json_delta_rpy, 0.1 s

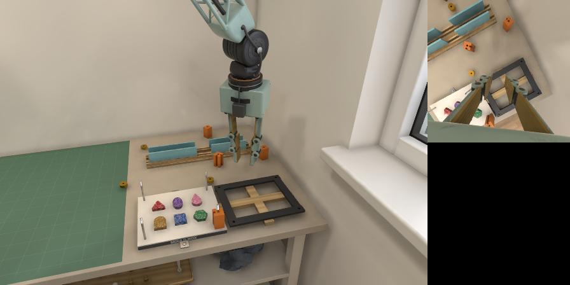R 893 -143 934, 10 4 -99, 30 -95 -1, 39. Base. Camera 263 -578 1404, 65 58 -48, 66 -75 -3

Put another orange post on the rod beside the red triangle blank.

{"arm": {"position": {"x": 26.1, "y": 7.4, "z": -2.5}, "rotation": {"roll": 0.0, "pitch": 0.4, "yaw": -4.8}}}
